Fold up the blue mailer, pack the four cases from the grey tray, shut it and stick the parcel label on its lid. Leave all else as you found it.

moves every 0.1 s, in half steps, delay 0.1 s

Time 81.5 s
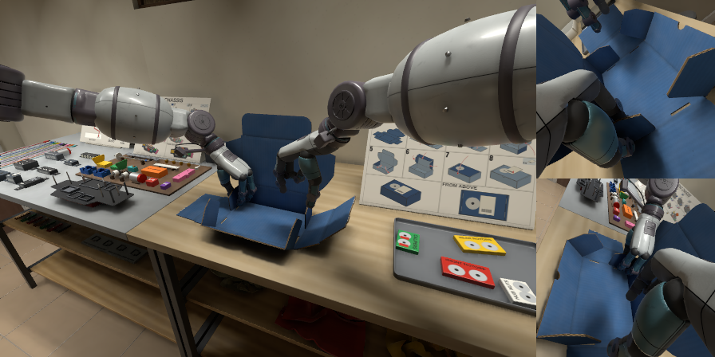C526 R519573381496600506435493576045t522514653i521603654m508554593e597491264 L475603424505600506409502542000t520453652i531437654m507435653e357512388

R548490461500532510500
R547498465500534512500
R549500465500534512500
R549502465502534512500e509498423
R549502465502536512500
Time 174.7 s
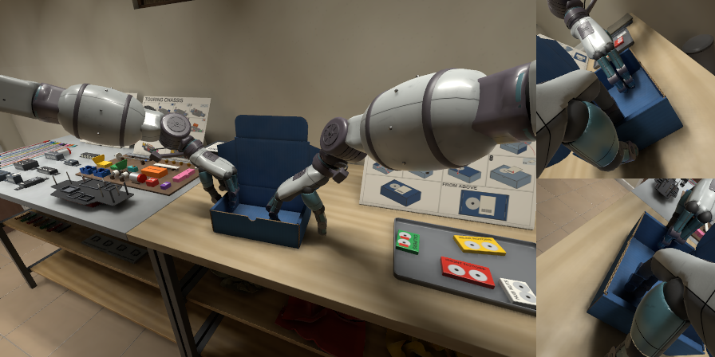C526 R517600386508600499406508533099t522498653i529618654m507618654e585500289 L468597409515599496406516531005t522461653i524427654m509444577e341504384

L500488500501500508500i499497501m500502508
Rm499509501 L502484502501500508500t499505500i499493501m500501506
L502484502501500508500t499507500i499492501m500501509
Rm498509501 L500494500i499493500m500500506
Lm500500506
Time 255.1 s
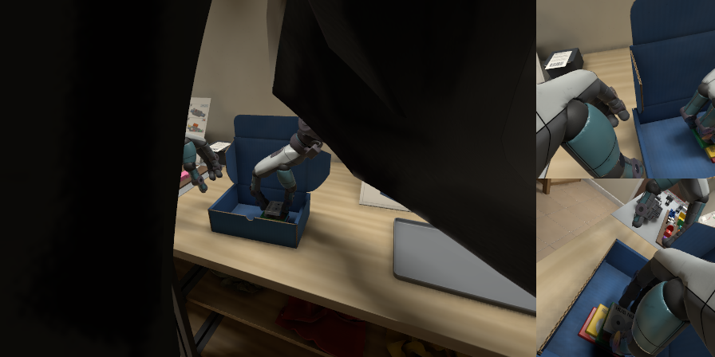C526 R502591397498600500405498532038t521524653i529582654m506583655e577521293 L459576407538592489479497402064t521484653i530399655m506399655e319532361

hold
hold
hold
R500502500t501505499i500497499 L497498492506502513500
R502498500t500502500i500499500m500499500 L491496485513504528500i500501500m500501500
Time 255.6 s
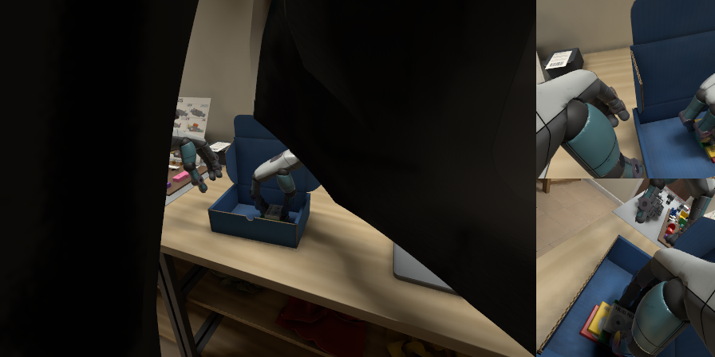C526 R501593397498600500405498532038t521524653i529582655m506583655e576521293 L459576407537592489479497402064t521484653i530399655m506399655e320532362

R501478496500502500500t500499500i500501500m500501500e509484496 L491496481517504536500t500497500i500502500
R503456491e515474493 L491496481517504536500t500499500i500501500m500501500
R504452489m500501500e516474489 L490496479515504536500t500497500i500502500m500502500
R503464485 L490498479515504536500t500501500i500501500m500501500
R504474487500500502500t500498500i500507500m500507500 L492500479515504536500t500501500
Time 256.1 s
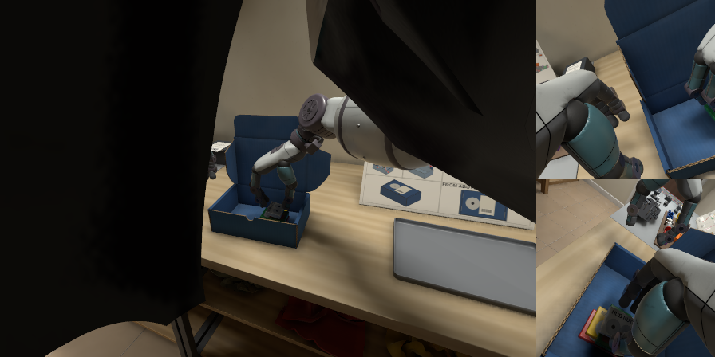C526 R502586396499600501406499533040t521523653i530583655m506584655e579517291 L455575403510599501475503403061t521482653i529401655m506401655e327531367

R506476489t500499500i500506500m500505500 L493498481517506536500t500501500
R510478488t500497500i500508500m500507500 L495500481515506536500e552498527
R508478486498500502500t500499500i500503500m500502500 L496500476514504534500t500498500i500502500m500502500e554498527
R506476487t500496500i500505500m500505500 L495500472514502524500t500497500m500501500e537502516
R508474490501502504500t500498500i500502500m500502500 L496500466514504510500t500491499i500506499m500503499
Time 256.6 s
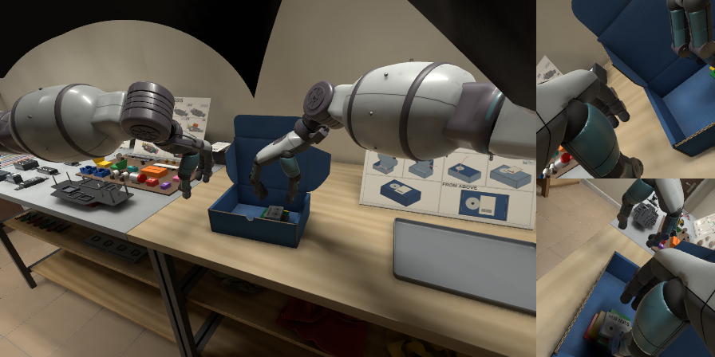C526 R504579392497600501406497533050t521521653i530591655m506592655e582515288 L452575399480597515469508405060t521483653i529402655m506402655e339532373

R511466494504506513500t500495500i500505500m500505500 L497500458513504496500t500498500i500503500m500503500
R513462494506510523500t500498500i500502500m500502500 L499504449513502483500t500497500i500504500m500505500
R516458497507514527500t500495500i500505500m500505500 L509502450512502478500t500498500i500503500m500505500
R519452503508514531500t500498500i500502500m500502500e516512454 L520502454512504478500t500496500m500501500
R517452505508516533500t500495500i500505500m500505499e514514455 L542506460509504482500t501486498i500509499m500504499
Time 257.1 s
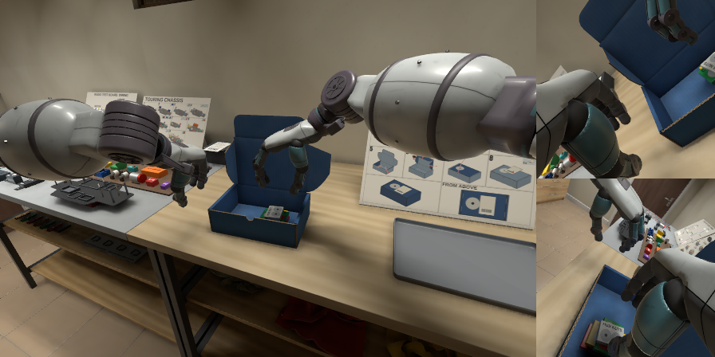C526 R506568391481598506411480540062t521515653i530597655m506598655e587516277 L453575387488595529468524408047t522476653i529408655m506408654e337537369

R518452507508516533500t500498500i500502500m500502499e510520455 L563508464506504487500t500499500i500503500m500503500e551534501
R518454507508516533500t500495500i500505500m500505500e506524456 L584508469504504487500t500502500i501500500m500501500e576538507
R519452507508516533500t500497500i500502500m500502500e504524457 L599508472504504487500t500497500i500502500m500502500e589538507
R517454505508516533500t500495500i500505500m500505500e503528459 L603510474502502487500t500501500i500501500m500501500e596540503
R515450505510516533500t500497500i500502500m500502500e499530462 L603508474502504487500t500497500i500503500m500504500e595536499
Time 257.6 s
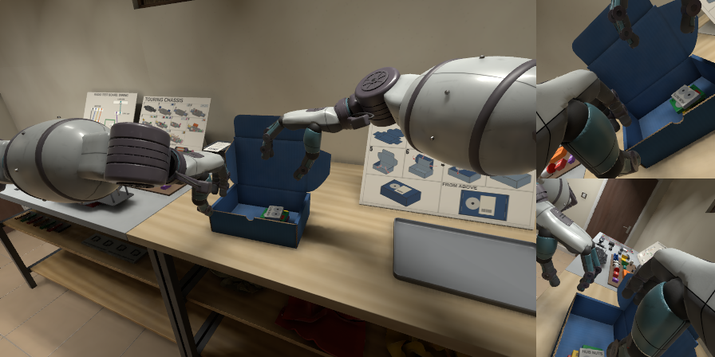C526 R510556392457589516425455549071t521510653i530602655m505603654e589520268 L471577379500594533469532410040t522472653i530412654m506410654e351545370

R515454505508516533500t500495500i500505500m500505500e497532462 L601508474502504487500t500498500m500501500e591534496
R515454505508516533500t500497500i500503500m500503500e496534464 L595510475504504489500t500489498i500506499m500503499e584530493
R514458510508516533500t500495500i500505500m500505500e490538469 L574518485503504491500t499500500i500501500m500502500e561524491
R513462516508516533500t500497500m500503500e486540478 L552528495503502491500t499499501i500502501m500504501e535518490
R513470536503518528500t500499500 L527538505i500502501
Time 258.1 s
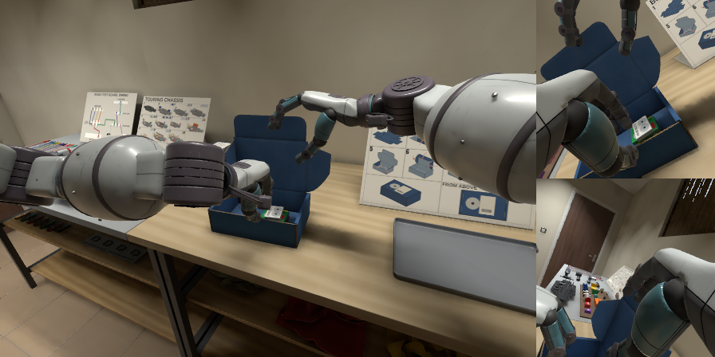C526 R513543394437572529449433554083t521505653i530608655m505608654e588528258 L496580373510593535470536412027t522464652i530418654m506414654e374553369

R512480557496520523500t500502500i500499500m500499500 L512544510t500498501i500504500m500504500
R507500572492520522500i500499500e469540534 L504550513t500496500i500504500m500506500
R503518573492520522500t501509500i500494500m500497500e462552535 L504548513t501496499i500504499m500502499
R491538552497518519500t500502500i500498500m500498500 L504530509t501486496i500510497m500505498
R485546529500514514500t500502500i500498500 L501510504t500498500i500502500m500502500
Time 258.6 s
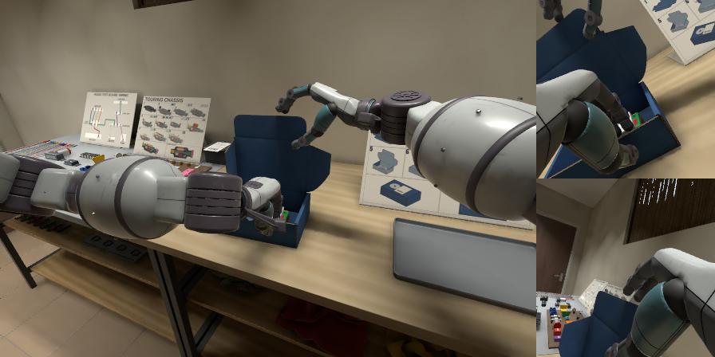C526 R516540411427556539477426563078t521509653i530606655m505608654e580541264 L501592375512593536470538412019t522462653i530423654m506421654e375557366

R487532508501510508500i500502500 Lt499500501i500500501m500503501
R494510501 Lt500501500i500499500m500499500
Ri500501500 Lt502485496i500510497m500505498
Lt500501501i500500501m500501501
Li500499502m500503501
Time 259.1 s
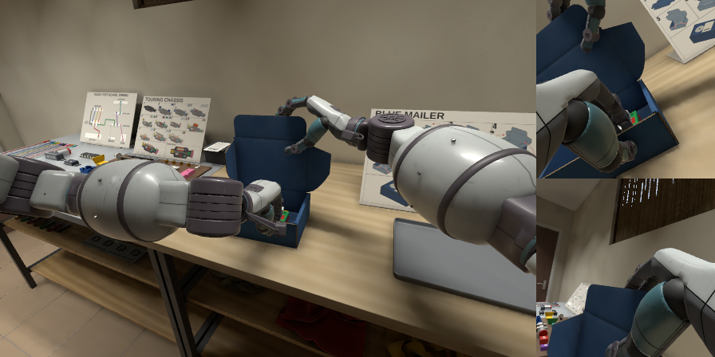C526 R514545413427552544484425564078t521509653i530607655m505607654e577545264 L501592375513593536470538412008t522455651i530428653m506424653e375557366

L500502502t499502501i500498501m500499501
R500500500 Lt501485496i500510497m500505498
Lt502477492i500514495m500507497
Lt500504501i500499501m500502500
L500500500t500501501i500501500m500498501
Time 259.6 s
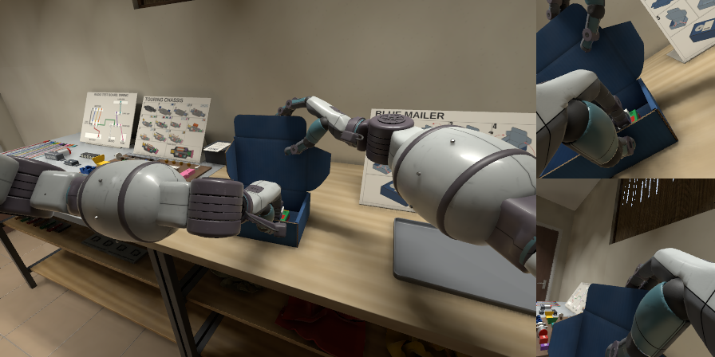C526 R513545413427552544484425564078t521509653i530607655m505607654e577546264 L501593376512593536470538412000t522451651i530431654m506429653e375557366

Lt501492497i499507497m500501499
Lt502481493i499512495m500505498
Lt502480492i499513494m500506497
L500500500t503476490i500516493m500506497
L500502500t503476489i500517492m500506497
L500506500t503475489i500518492m500507497
L500512502
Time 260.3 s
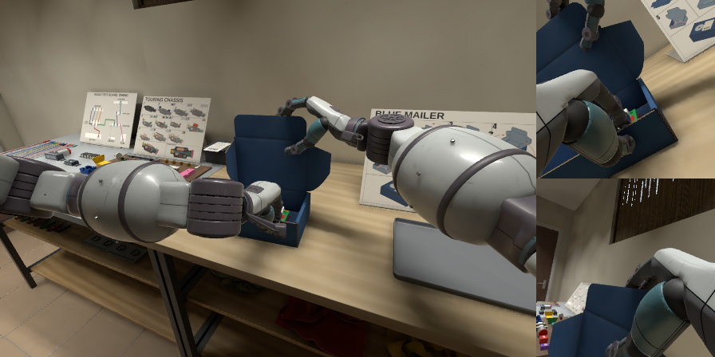C526 R513545413427552544484425564078t521509653i530607655m505607654e577545264 L501593376512593536470538412000t522449651i530432653m506430653e375558365

L500516502
L501522504
L503526504
L503530506e498502500
L501530506
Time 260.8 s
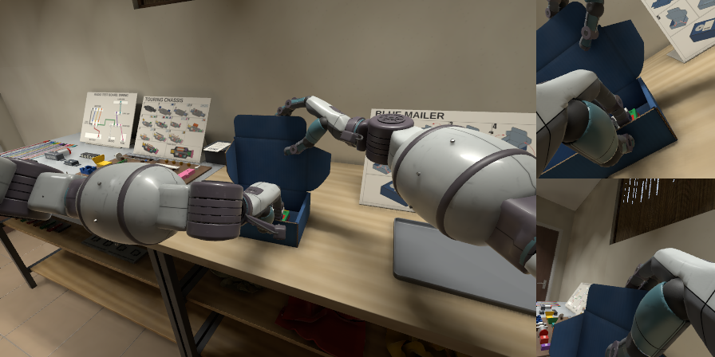C526 R513545412427553544484425564078t521509653i530607655m505607654e576546264 L501594375513592536471538412000t521447650i532430654m505429653e375558365

hold
hold
hold
hold
hold
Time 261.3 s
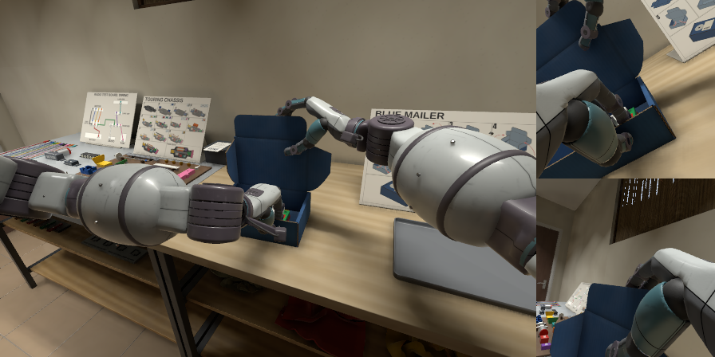C526 R513545412427553544484425564078t521509653i530607655m505607654e577546264 L501595376513592536471539413000t521444649i532429654m505427654e375558365

R503498506
R503498508
hold
R503500506
hold
hold
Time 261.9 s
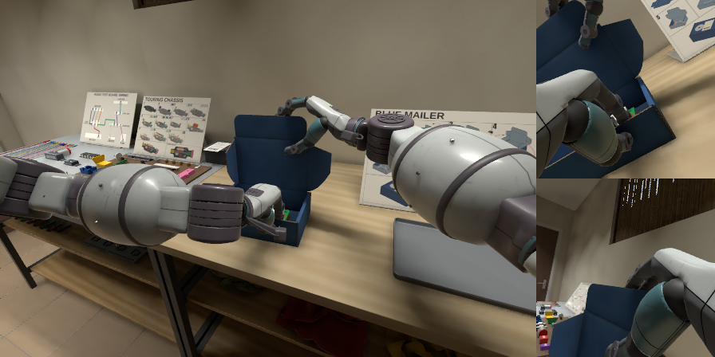C526 R513545413427553544484425564078t521509653i530607655m505607654e576546264 L501595376513592536471539413000t521444649i532429654m505427654e375558365

R502502502512490498500t500502500i500498500m500498500
R502504500526482495500t500505500i500497500
R500508500530478495500t500501500i500499500
R500504502530478495500t500503500i500497500m500497500
R500502500529478493500t500505500i500496500e454536537
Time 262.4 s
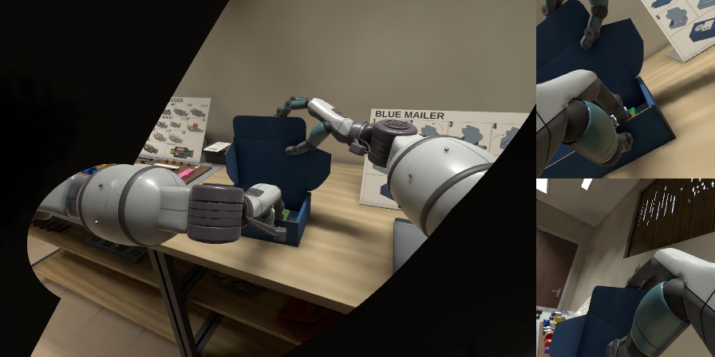C526 R513545412423547543473415545073t521511653i530605655m505605654e568554269 L501595376513592536471539413000t521444649i532429654m505427654e375558365

R500504498529478493500t501514499i500491499m500495499
R498506498529478491500t501521498i500486499m500492499e462518539
R500504498528480489500t499497500i500501500m500500501
R500502498528480489500t497490500m500503501
R500504498530478487500t495490500i501502500m500500501
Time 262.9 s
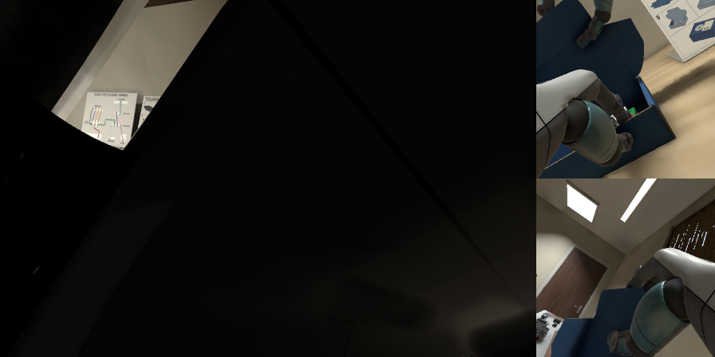C526 R513546410419542541460409515060t526520653i529600654m505601655e559558279 L501595376513592536471539413000t521444649i532429654m505427654e375558365

R498508498529478483500t493489500i502504501m500501500
R497514496527480481500t492491500i502503501m501500500
R497516496527480479500t491489499i502505500m500503499
R495518497527482479500t490492499i502502500m500501500e503478530
R493524497524486475500t491490499i502504500m500503500
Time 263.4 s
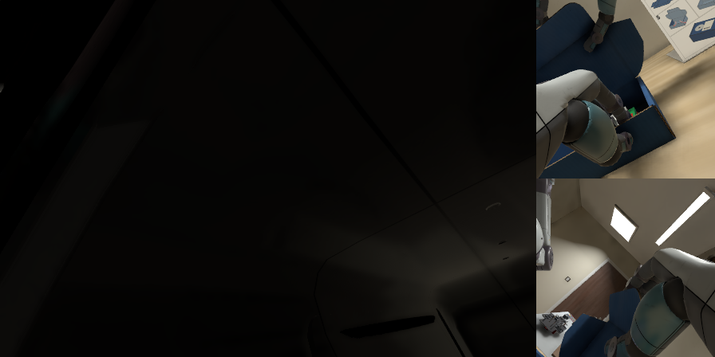C526 R511547408420545539447416488070t524513654i529604655m506602654e558556285 L501595376513592537471539413000t521444649i532428654m505427654e375558365

R491534497520492474500t492492499i502503500
R493542495518492474500m500502500
R495546495514492475500t500499500i501500500
R498548498507496481500t503508500i499497500m501497500
R500548502498504488500t503507500m501495500
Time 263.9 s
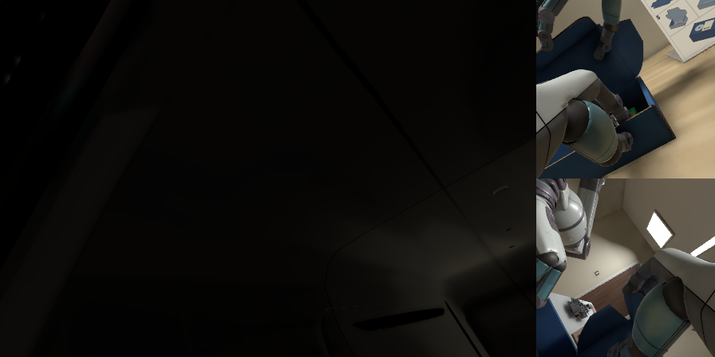C526 R510556406427554542433431472079t518508653i531608655m505607654e559554286 L501595376513592537471539413000t521444649i532428654m505427654e375558365

R503546506490514500500t503506500e506512475
R508540509483522507500e504518465
R508534511479526510500t501499500i499500500m501496500
R508526509479526510500t500497500i500501500m500498500
R505518507487516506500t500495500m500499500
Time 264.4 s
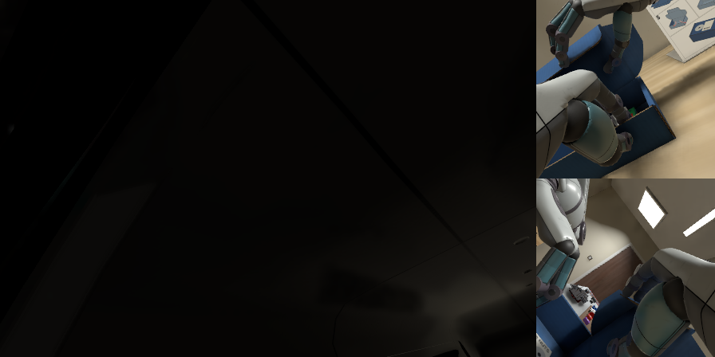C526 R511565407433557547433426493073t521513653i530606655m506609655e560559278 L501595376513592536471539413000t521444649i532428654m505427654e375558365

R505512505
R503506506498502500500t500497500i500501500m500496499
Rm500495499
hold
Rm500494500
Rm500493500
hold
Rm500492499
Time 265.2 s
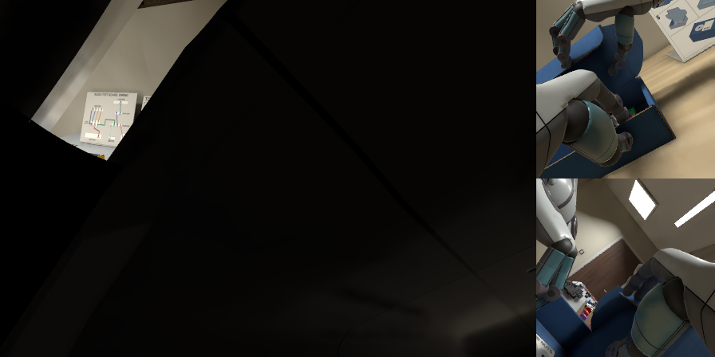C526 R511566407433557548434425496079t521509653i530607655m506610655e559559277 L501595376513592536471539413000t521444649i532429654m505427654e375558365

R504504501t500498500i500502500m500494499
R505492491504490497500
R505478481508480499500t500498500i500502500
R507470481504482499500t500497500i500503500m500499500
R509474484496494503500t500498500i500502500m500499500
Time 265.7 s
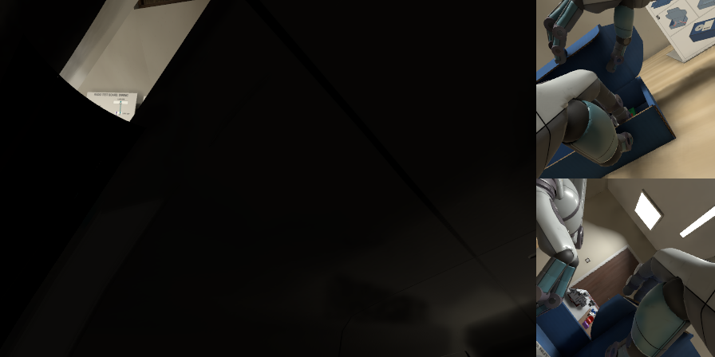C526 R511562404429555544434426487080t521507653i530609655m506607654e560558278 L501595376513592536471539413000t521444649i532429654m505427654e375558365

R515476491489508508500t500496500i500504500m500504500
R517478495484518511500t500499500i500501500m500502500e522500462
R520480496482522511500t500496500i500504500m500506501
R524480496479522510500t500498500i500501500
R533486500473518511500t500495500i500504500m500506500
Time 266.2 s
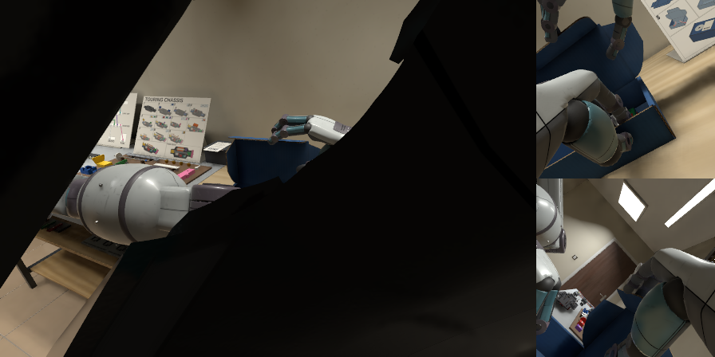C526 R515555401430556545439421503089t521503653i530614655m506612655e565557271 L501595376513592536471539413000t521444649i532429654m505427654e375558365

R543488502470516512500t500498500i499502500m500502500
R547492504468514512500t500495500i499505500m500505500
R550494505468512512500t500498500m500502500
R550496507468512512500t501495500i500506500m500505500e529468491
R550496509467510510500t501498500m500503500
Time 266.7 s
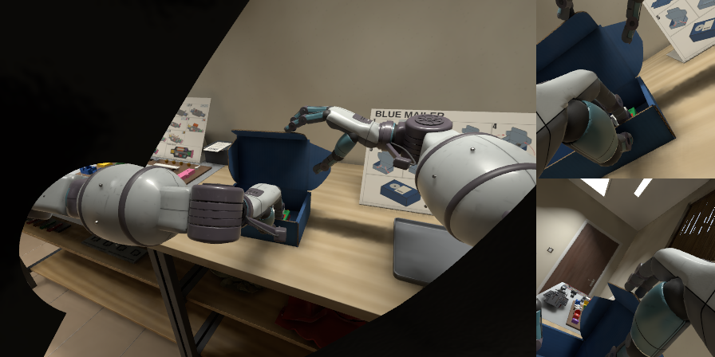C526 R526552400430560538449420533101t521498653i530620655m506618655e571553266 L501595376513592536471539413000t521444649i532429654m505427654e375558365

R556496518474498505500t500498500i500501500
R560500528482484499500t500501500m500500499
R553504535489482496500t500502500i501500500
R542508533497488492500t500507501i500497501m500498500
R525514528506504489500t500499500i500498500m500500501
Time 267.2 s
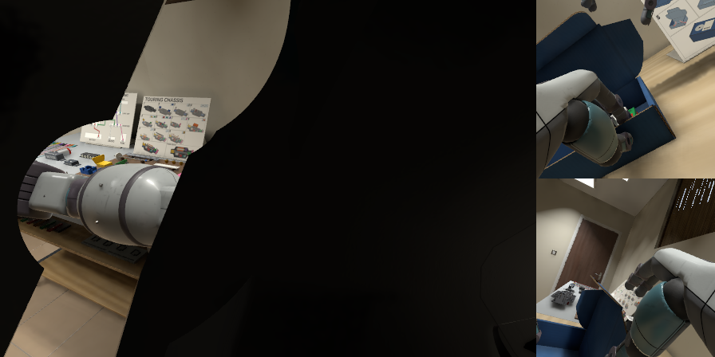C526 R540552406427565521447427543103t522498654i530622655m506620654e573542279 L501595376513592536471539413000t521444649i532429654m505427654e375558365

R512516524516520485500
R504520524522526484500m500501500e508518456
R502516524523528484500e504522457
R503520526522528486500e499528458
R500520524522526488500
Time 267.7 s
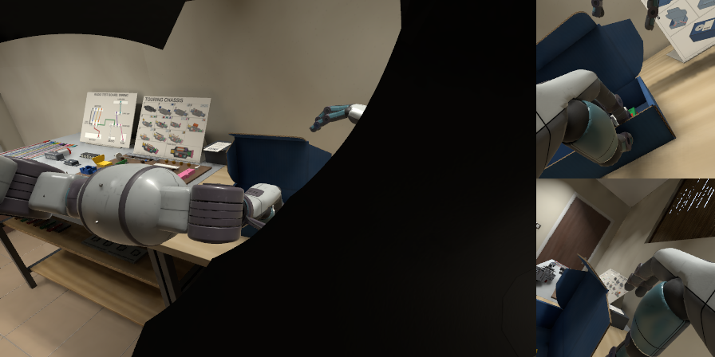C526 R543555412442568544446427542104t521496653i530620655m506620655e574544273 L501595376513592537471539413000t521444649i532429654m505427654e375558365

R501514516515516491500
hold
hold
hold
hold
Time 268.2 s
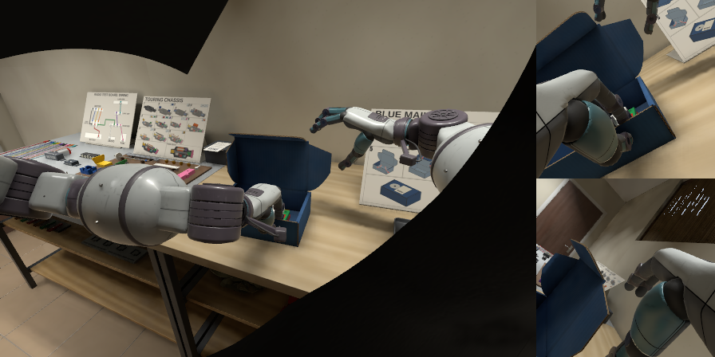C526 R543556415450567555446426541104t521496653i530620655m506621655e573548268 L501595376513592536471539413000t521444649i532428654m505427654e375558365

hold
R500506502
R500508502
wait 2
R503504504
hold
R493506505502504502500
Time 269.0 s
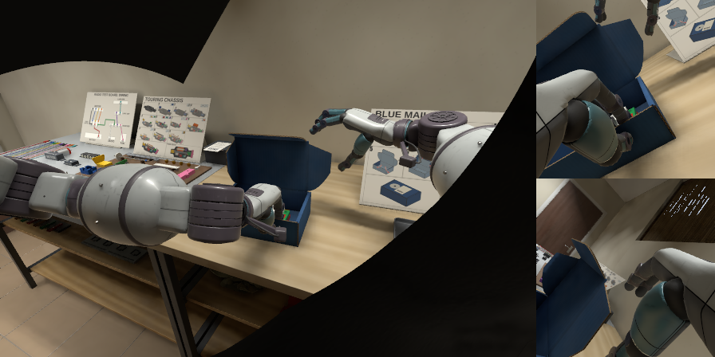C526 R543557415450567555446426541104t521496653i530620655m506621655e573549268 L501595376513592536471539413000t521444649i532428654m505427654e375558365

R472512513509512503500
R457516512511518502500t500498500i500502500m500502500
R463512496504516501500
R476504480496514501500t500497500i500503500m500503500e516498454
R487502470492510503500t500497500i500503500m500503500e524486453
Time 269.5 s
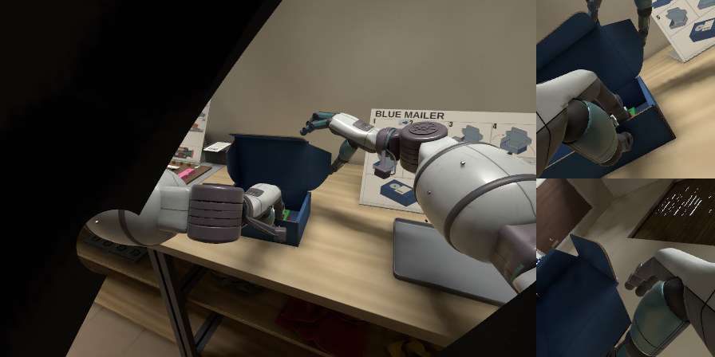C526 R536559415456564563452424544108t521493653i530622655m505622655e570554263 L501595376514592536471539413000t522444649i532428654m505427654e375558365

R487502464491510506500t501498500m500503500
R479504463490510510500t501497500i500503500m500504500
R476500466488508514500
R478500478485502519500t503499500
R482498491482494524500t503501501
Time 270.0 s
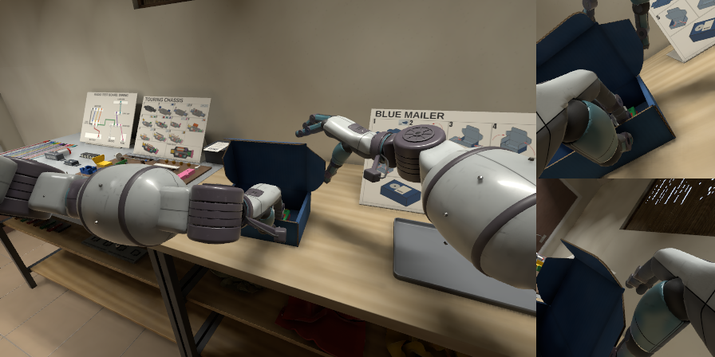C526 R531558405456566560462425554118t519488652i530626655m505627655e576551250 L501595376513592536471539413000t521444649i532429654m505427654e375558365

R482496503478486524500t503506502i500499500m500498500
R483494509476484525500t503513503i500495501m500496500
R486492513476482523500t503524505i499489503m500491501e504480544
R488498512479482518500t502523504i500491502
R490500514482486513500t503528502i500487501m500491500
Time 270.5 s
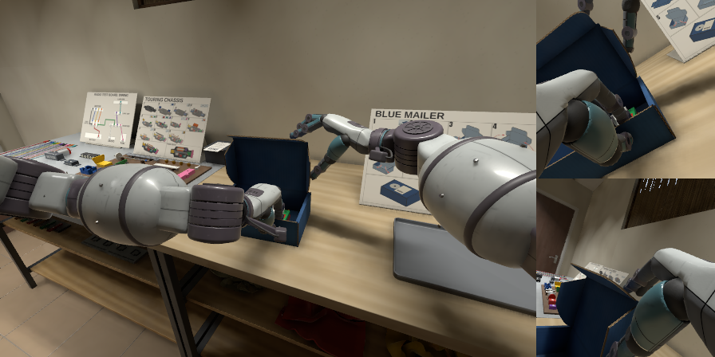C526 R525556405434565538469430564090t519506656i529613658m505620655e577547259 L501595376513592537471539413000t521444649i532429654m505427654e375558365

R490508510484488511500t502515501i500493501m500496500
R492510510486488511500i500497500
R491514508488488510500t501496500i500501500m500502500
R489514508487490508500t501492498i500501498m500501499
R491512508489494506500t500488498i500505498m500503499
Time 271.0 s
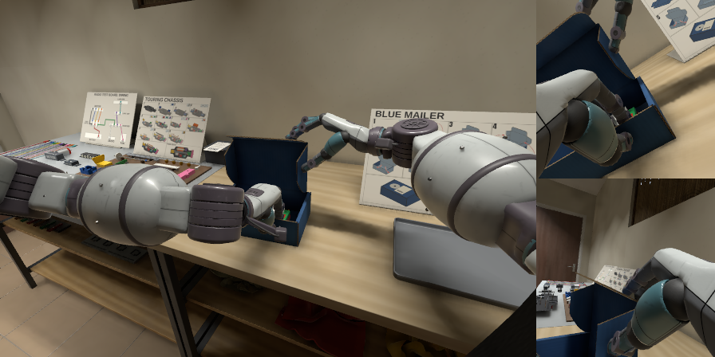C526 R522557406424562522468436569078t521514657i530609658m505617655e575547267 L501595376513592537471539413000t521444649i532428654m505427654e375558365

R492510510t501487498i500509498m500503500
R493510507496500499500t501492499i500506499m500501500
R493508507496500499500t501497499
R493506507496502499500i500500499
R493510505496502499500
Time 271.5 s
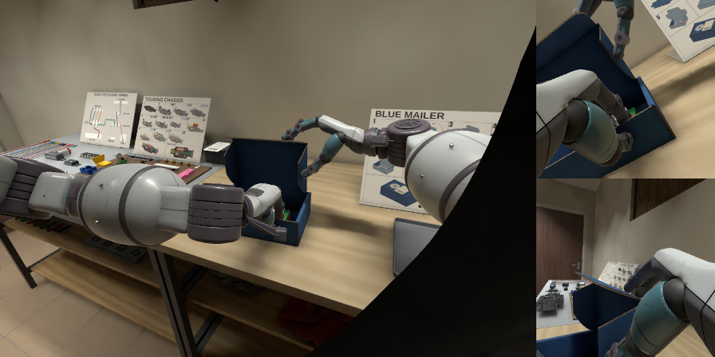C526 R520559407424562518467439572095t521502654i530616656m505618655e574546269 L501595376513592537471539413000t521444649i532428654m505427654e375558365

R493508505t501501500m500499500
R493508507t501502500i500499500
R493508507m500498500
R494508509502500502500t501502500
R494506509504498501500t500502500i500499500m500498500
